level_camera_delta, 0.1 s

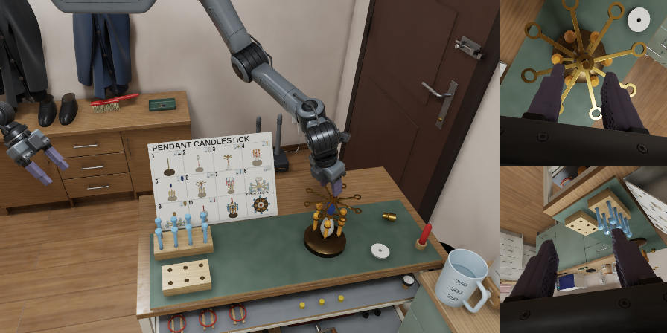R -544 717 853, 58 79 -20, 32 0 95, 60. L 247 751 848, 28 94 18, 55 -1 -83, 42. Base. Camera 1016, 1 63 78, 100 -2 0

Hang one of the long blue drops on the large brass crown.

R499500500 L452492494496495506500 B500500500
